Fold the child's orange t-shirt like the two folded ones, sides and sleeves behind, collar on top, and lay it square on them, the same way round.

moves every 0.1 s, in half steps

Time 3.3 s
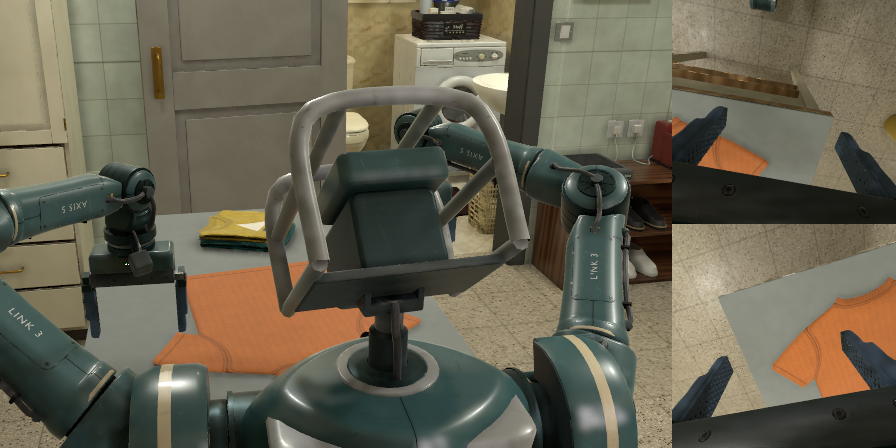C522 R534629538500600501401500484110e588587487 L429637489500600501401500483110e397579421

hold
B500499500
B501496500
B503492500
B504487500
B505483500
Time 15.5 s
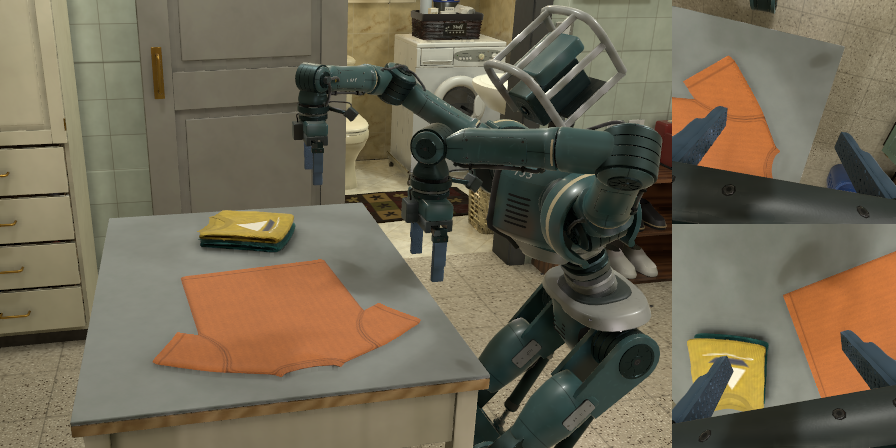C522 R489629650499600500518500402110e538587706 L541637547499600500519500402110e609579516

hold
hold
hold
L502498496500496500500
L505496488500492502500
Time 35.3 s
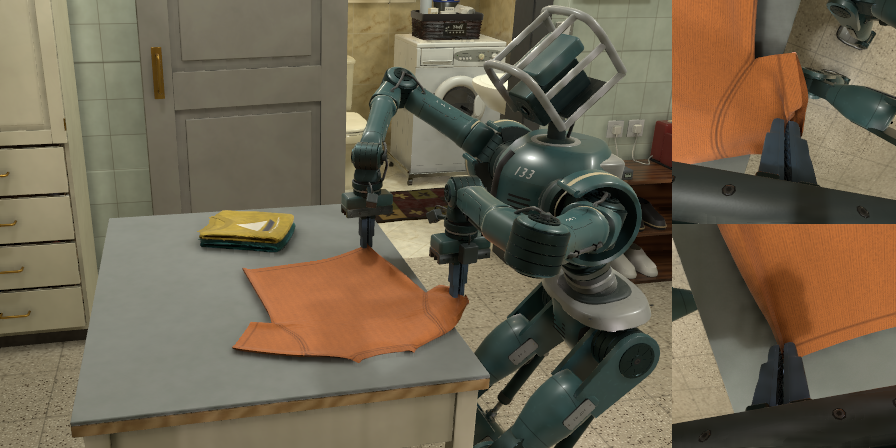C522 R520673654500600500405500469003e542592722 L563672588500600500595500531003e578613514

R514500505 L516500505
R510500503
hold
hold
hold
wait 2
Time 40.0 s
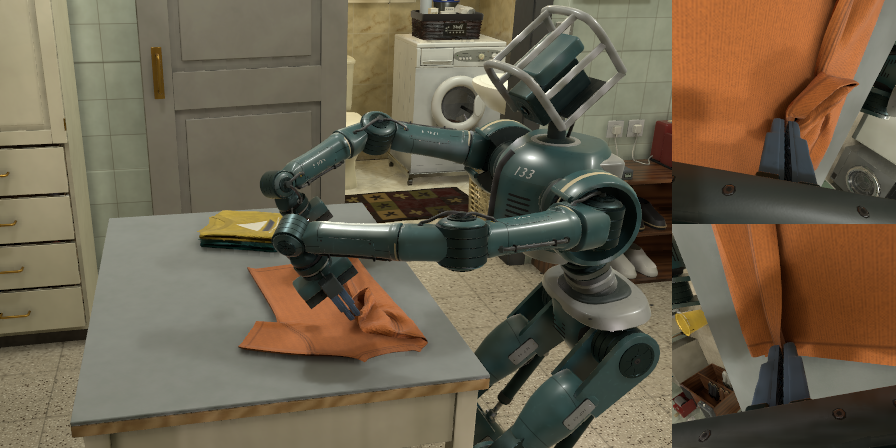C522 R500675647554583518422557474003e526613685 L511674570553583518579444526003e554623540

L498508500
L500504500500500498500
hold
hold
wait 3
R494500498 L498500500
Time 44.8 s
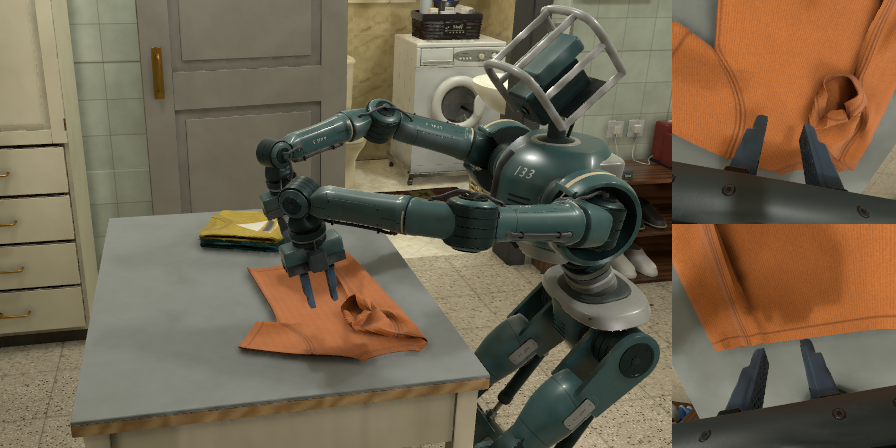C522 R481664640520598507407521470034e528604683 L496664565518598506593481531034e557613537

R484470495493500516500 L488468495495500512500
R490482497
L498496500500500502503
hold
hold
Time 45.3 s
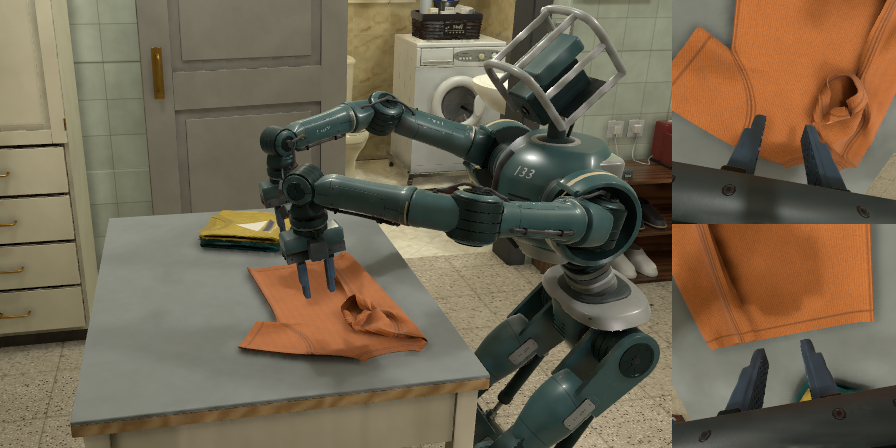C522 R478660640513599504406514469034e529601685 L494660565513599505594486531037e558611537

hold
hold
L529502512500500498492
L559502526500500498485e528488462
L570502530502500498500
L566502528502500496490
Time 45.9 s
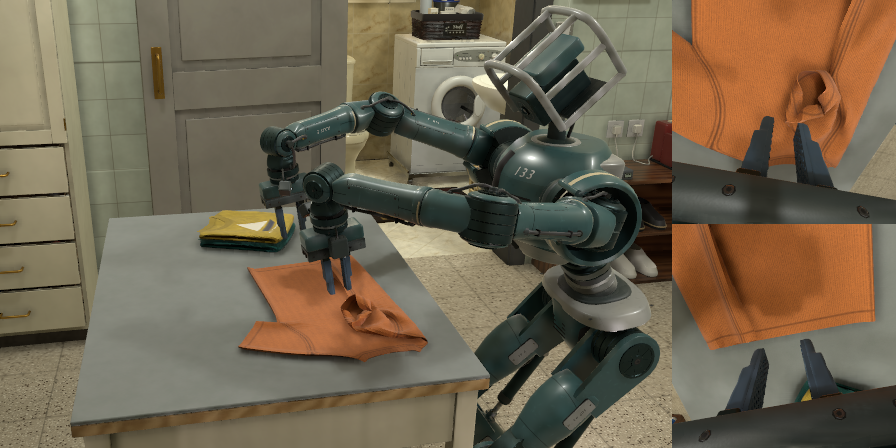C522 R478660640513599504406514469034e529601685 L505660570514599505594485531018e562609531

L559504526
L553504523500500496496
L549506523502500496500
L547510521502500494500
L545514519502500494500
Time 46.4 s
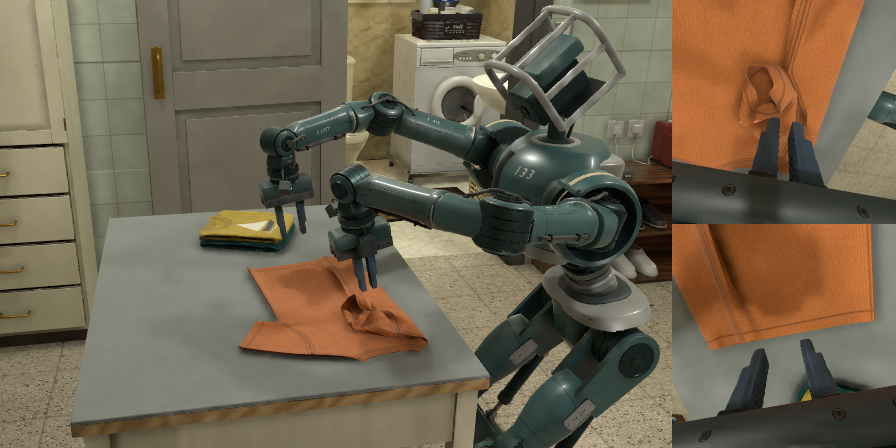C522 R478660640513599504406514469034e529601685 L518662576517598506593481531011e567609525

L541516519502500494496
L537518516502500494500
L533518514500500494495
L527520512500500494500
L519520509502500496500
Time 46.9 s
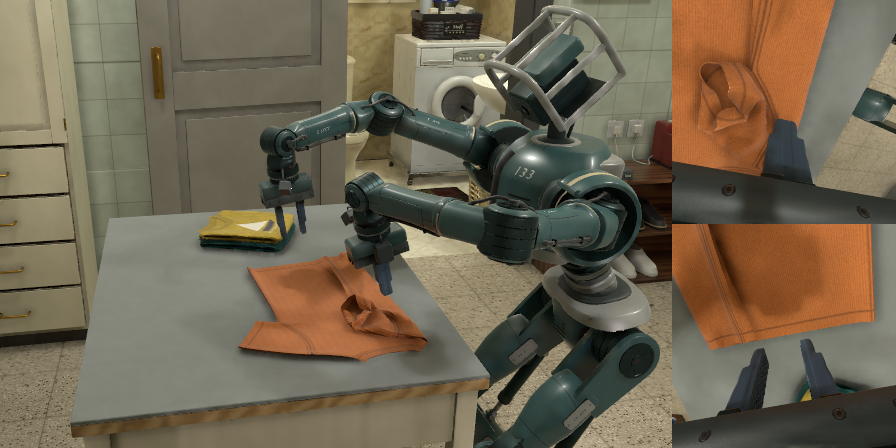C522 R478660640513599504406514469034e529601685 L527667579522597507592477530000e569612522

L514524507502500496500
L508524504
L506528504
L506528502e498506500
L504524500500500498500e498506500
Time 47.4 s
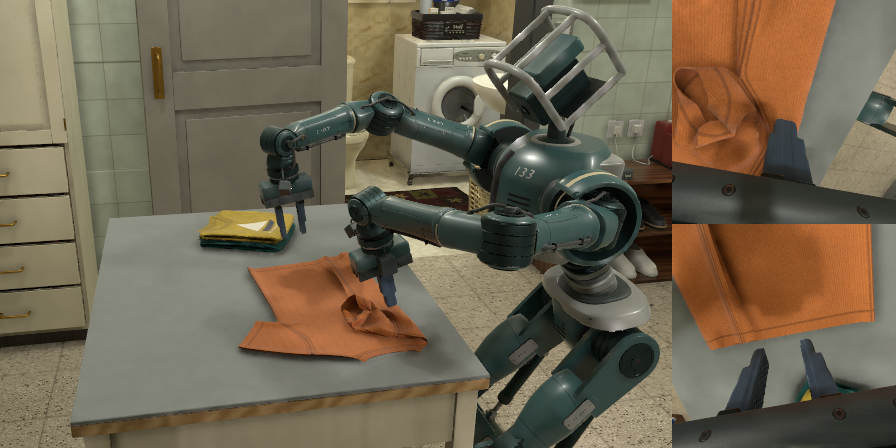C522 R478660640513599504406514469034e529601685 L529674581523597508592475530000e568614522

L500520500e498508500
L496516500e498504502
L492510500e498502502
L488506497
L484506495
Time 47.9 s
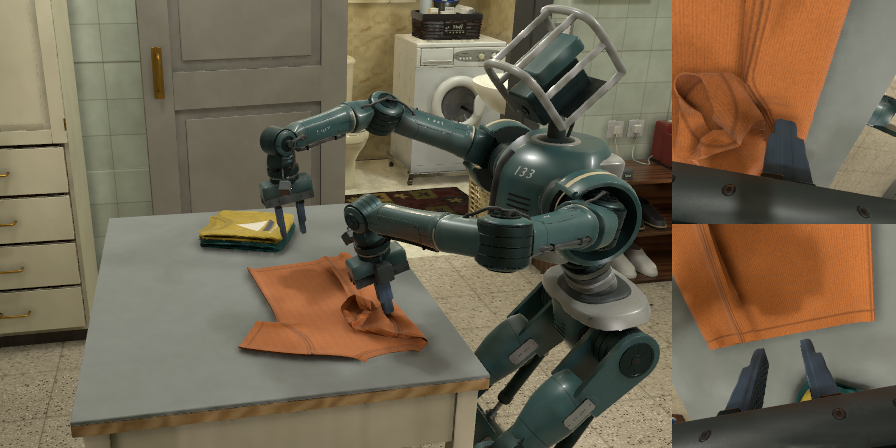C522 R478660640513599504406514469034e529601685 L527677580524597508592475530000e567616522

L482506495
L480504495
L480502495
L480502495
L480502495
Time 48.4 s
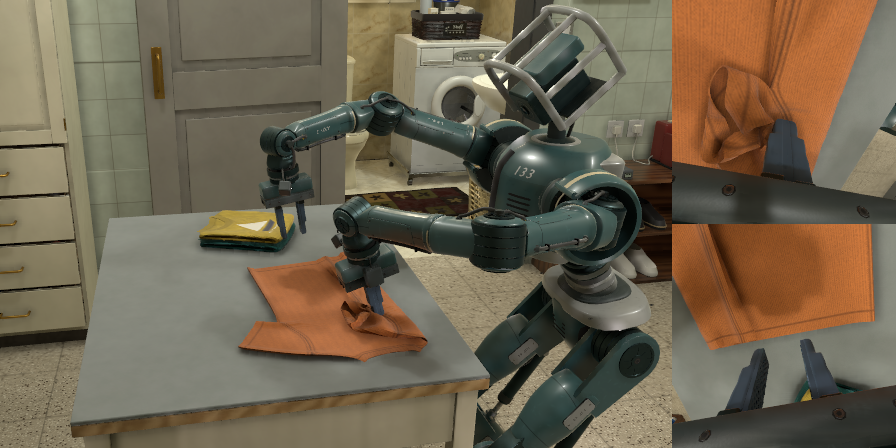C522 R478660640513599504406514469034e529601685 L522678579524597508592474530000e566617524

L478500493
L478500493
L476500493
L476502493
L476500493
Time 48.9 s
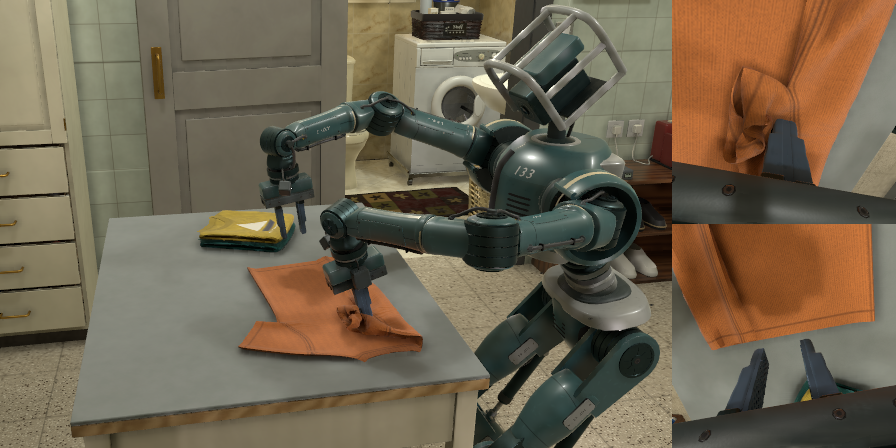C522 R478660640513599504406514469034e529601685 L516678577524597508592474530000e563617527

L478500493
L477500491
L477500491
L478500493
L478502493
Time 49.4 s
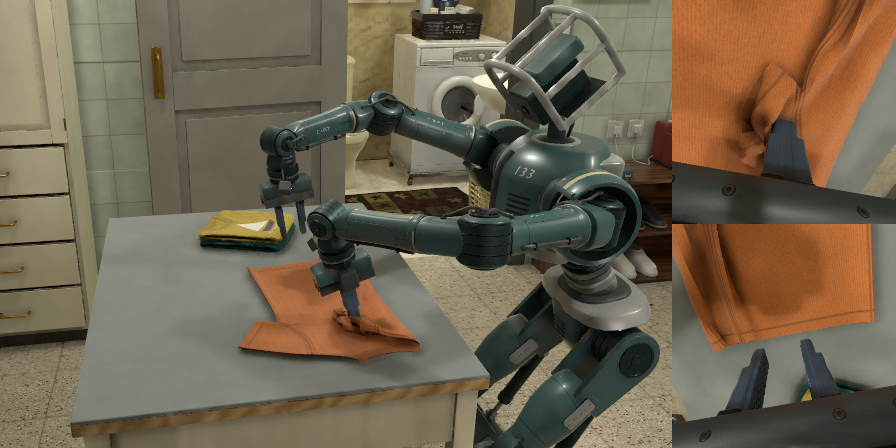C522 R478660640513599504406514469034e529601685 L511678575524597508592474530000e561618530

L476502493
L477500491
L477500491
L477500491
L476500493
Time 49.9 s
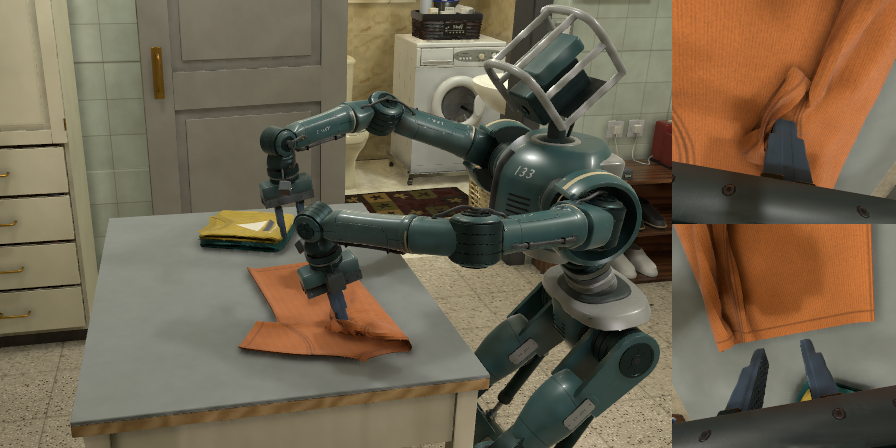C522 R478660640513599504406514469034e529601685 L504678572525597508592474530000e558619533

L478500493
L478500493
L479500491
L479500491
L479500491500500502500
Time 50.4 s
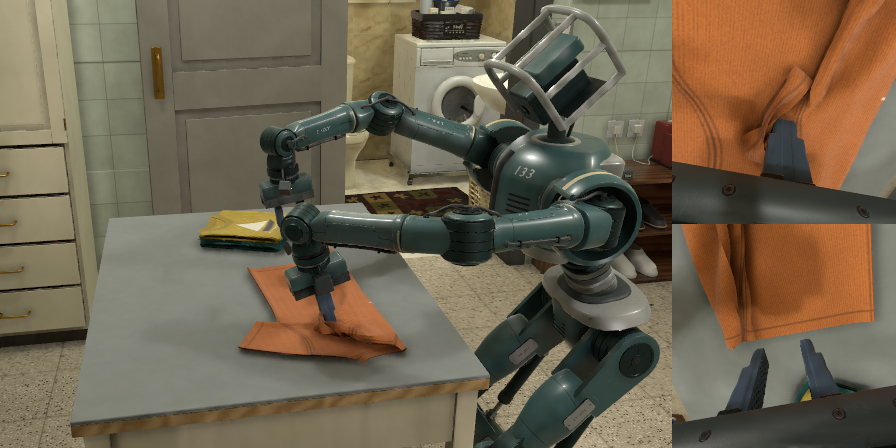C522 R478660640513599504406514469034e529601685 L499678570524597508592474530000e556620538

L478500493
L478500493500500504500
L478500493
L481498491498500504500
L485498491498500504510
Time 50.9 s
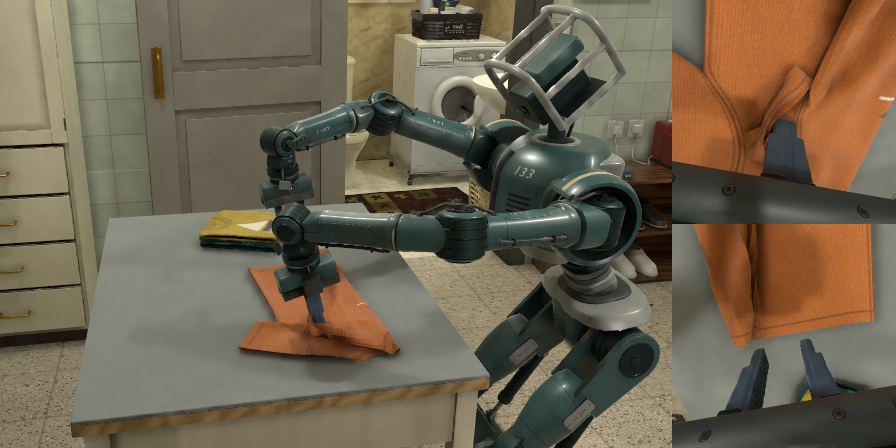C522 R478660640513599504406514469034e529601685 L494678568522597507592477530000e554620542

L485492489498500508507
L487488489497500510510
L489478489497500512500
L489470487495498512515
L489462487495498512500
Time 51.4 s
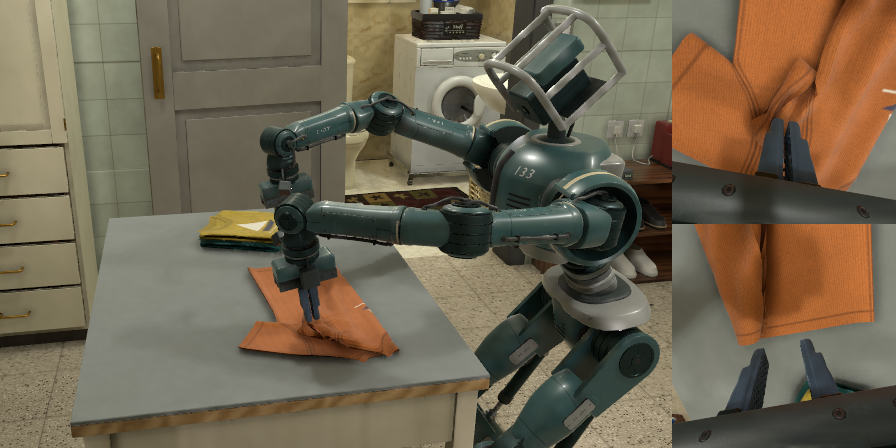C522 R478660640513599504406514469034e529601685 L490672565513599504594487532004e555617540

L491456487495500512516
L493450486497500512500
L497450486497500510500
L499468490498500506500
hold
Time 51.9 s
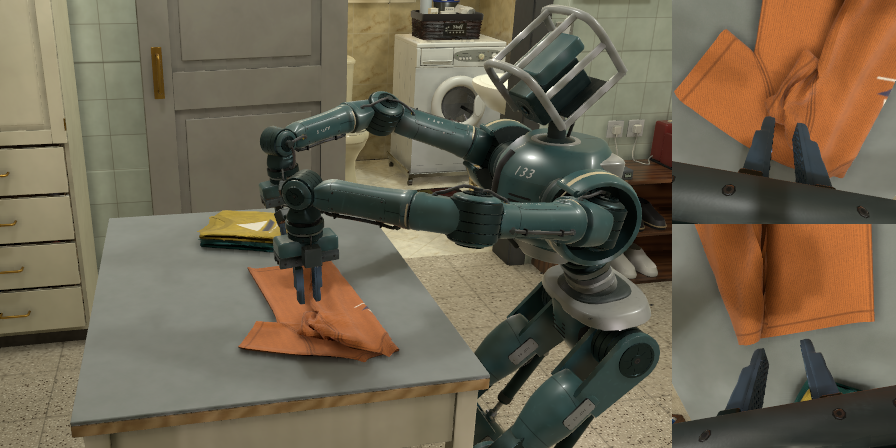C522 R478660640513599504406514469034e529601685 L489662562504600502595495532020e558611537

hold
hold
hold
L498500498500486500503
L498500496498470500504e504492500
L498500496498462502500
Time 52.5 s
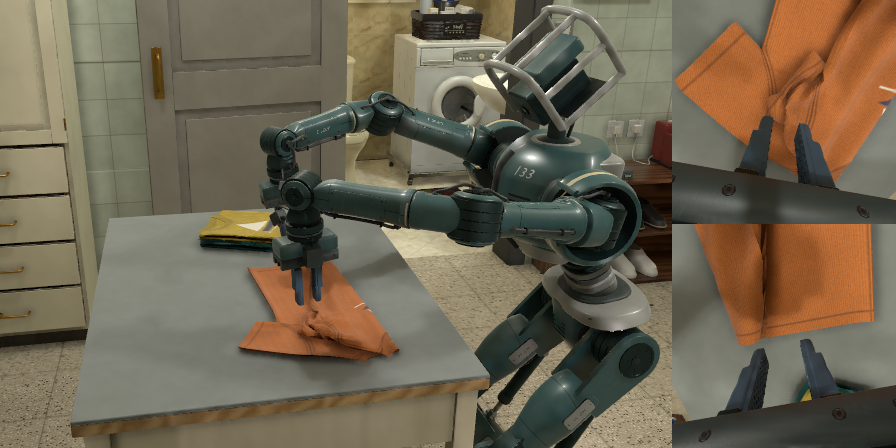C522 R478660640513599504406514469034e529601685 L489662562504600502589496544024e558611537

L498502496498462502500
L498502496500464502500
L498504496500464500504
L498504496498464500500
L498504496498462500500
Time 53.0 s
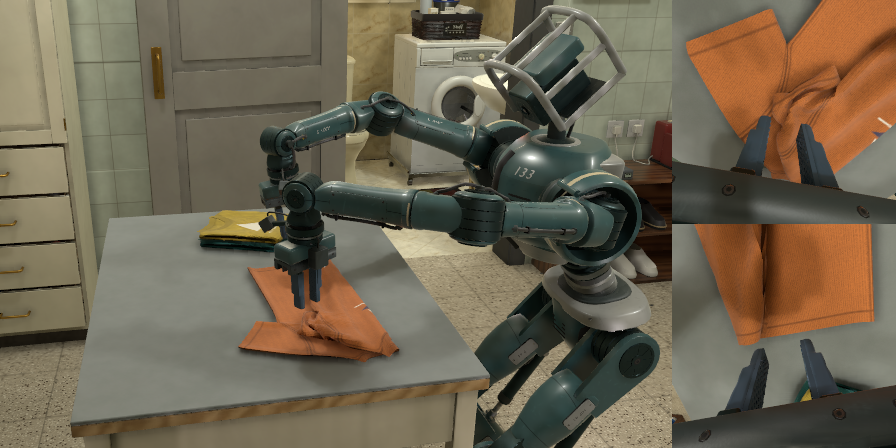C522 R478660640513599504406514469034e529601685 L488663561502600502570497572028e559610536

L498504498498462502500
L498504498500464502504
L498506496500464502500
L500506496498462500500
L500508496498462500500
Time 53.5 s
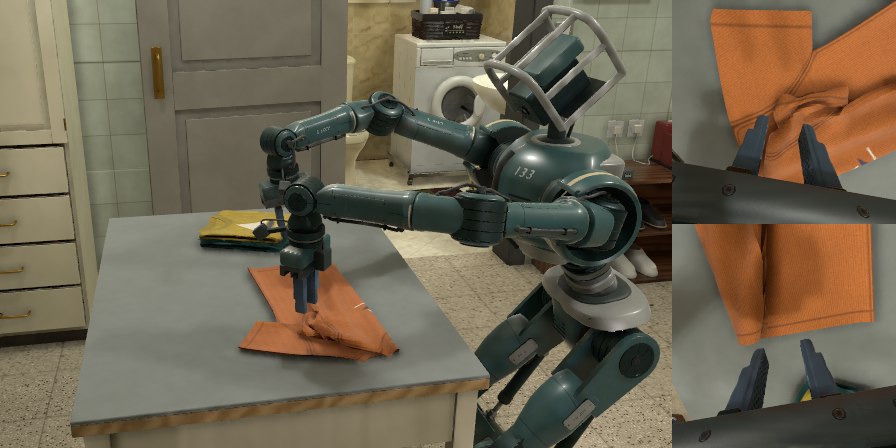C522 R478660640513599504406514469034e529601685 L488664560501600501542499591032e559610535

L498506498498464500504
L498508496500464502500
L498508498500466502500
L500508496500472500500
L498510498498480500500
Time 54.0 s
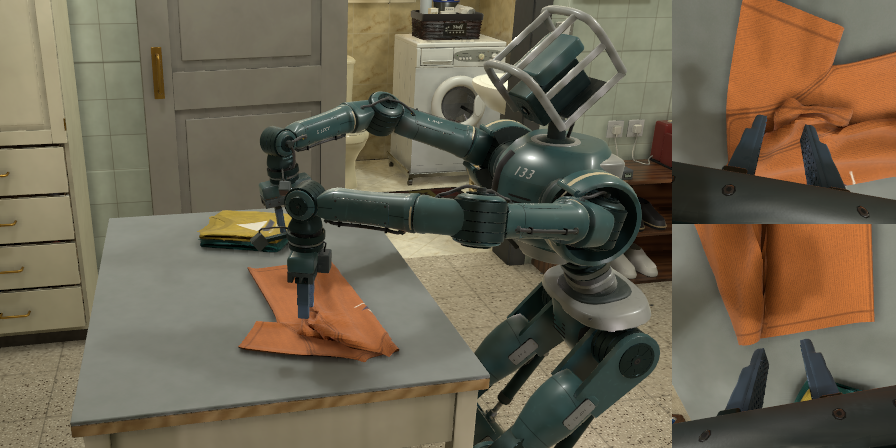C522 R478660640513599504406514469034e529601685 L488666559500600500514500599036e559611534

L498512498500484500500
L498514500500484500500
L500516498500484500500
L500516500500486500500
L500510498
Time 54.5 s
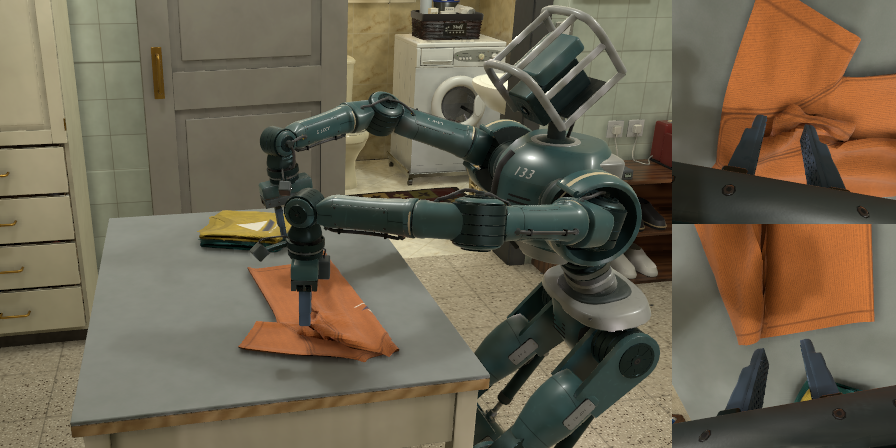C522 R478660640513599504406514469034e529601685 L487670559499600500500500600036e559612534

L500504498500496500500
hold
L500500500
L500502500
L500510502500496500500
L502520504500492500500
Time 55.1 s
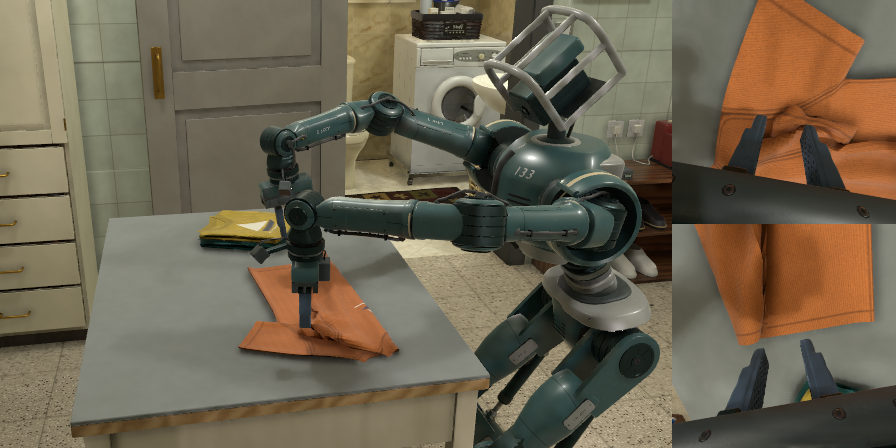C522 R478660640513599504406514469034e529601685 L487671559499600500498500600036e559613534

L504524506500492500500
L504522504500492500500
L502518502500490498500
L500516502500490500500
L500514502500494500500e500498502
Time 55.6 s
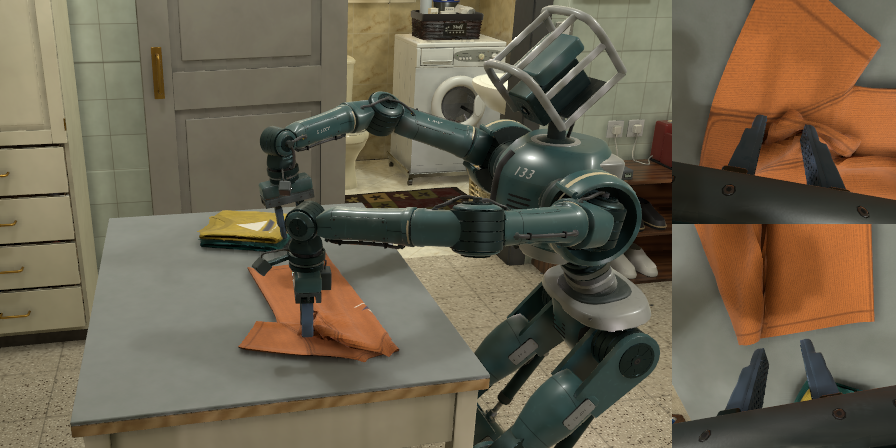C522 R478660640513599504406514469034e529601685 L488677559500600500489500599036e559615534

L500512500
L500508500
L500510500
L500508500
L500506500
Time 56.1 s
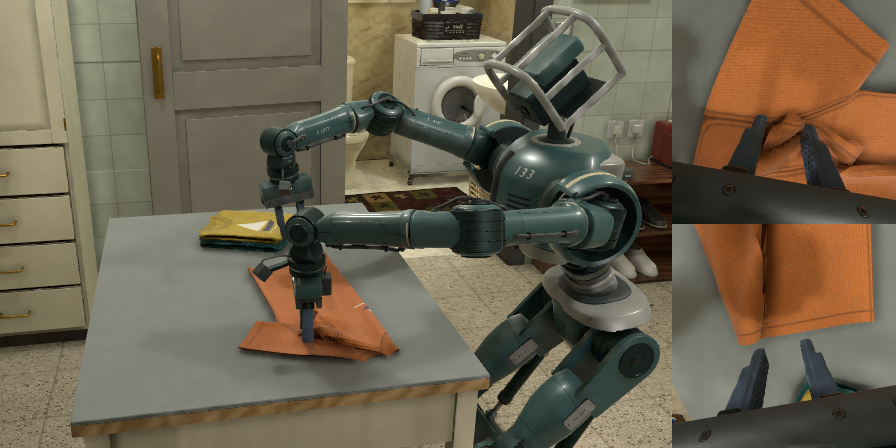C522 R478660640513599504406514469034e529601685 L488679559500600500489500599036e559615534

hold
hold
hold
L500502502500500500495
L500502504500500500490
L500502504
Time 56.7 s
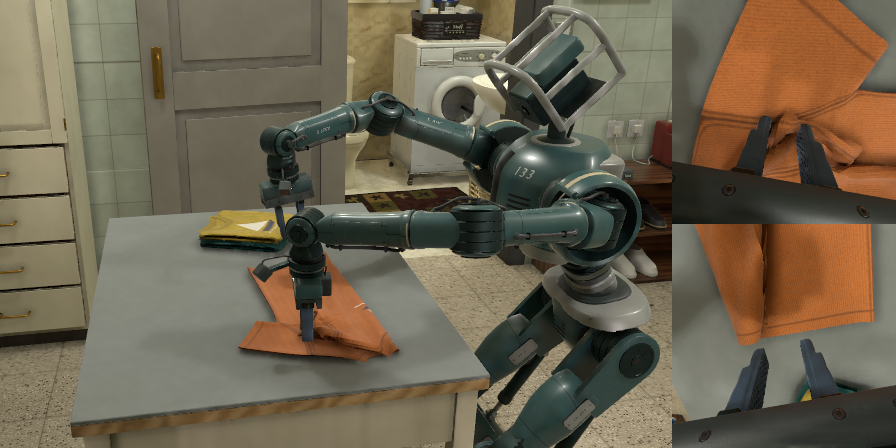C522 R478660640513599504406514469034e529601685 L488679560499600500489500599026e558615534

L500500504500500500492
L500500504
L500502504500500500496
L500502504
L500502504500500500495
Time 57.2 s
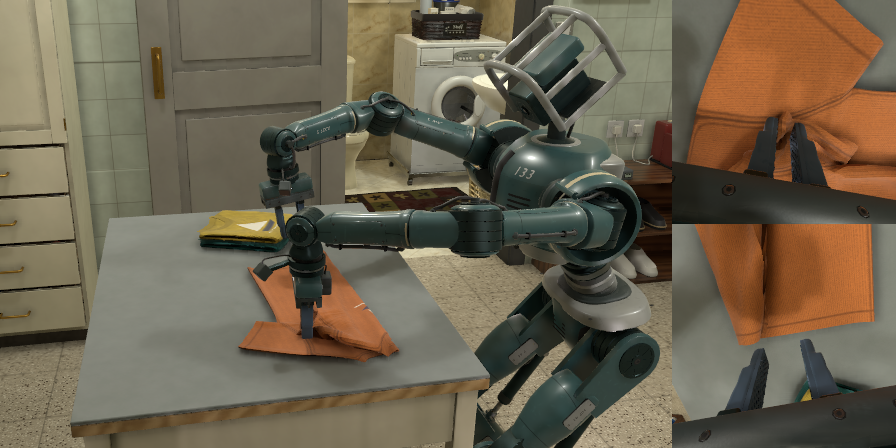C522 R478660640513599504406514469034e529601685 L488679561499600501489499599015e558615535

L500500504
L500502504498500500495
L500502504500500500495
hold
L500502502
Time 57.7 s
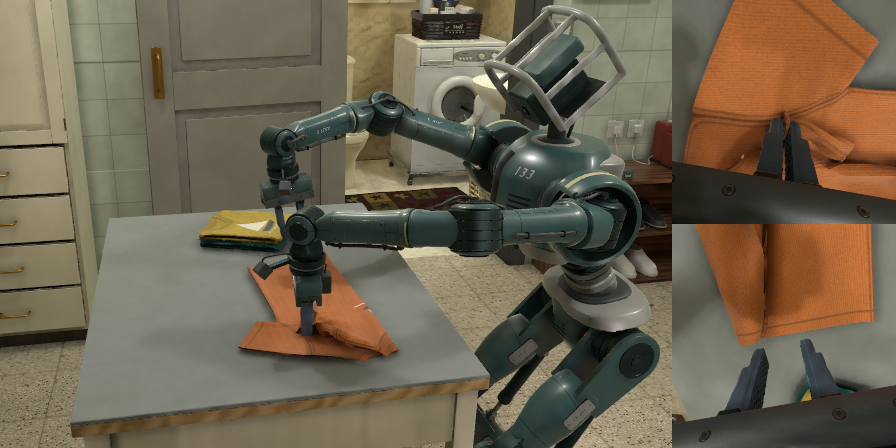C522 R478660640513599504406514469034e529601685 L488679562499600500489500599005e558615535

hold
L500502502500500500490
hold
hold
hold
L498490500
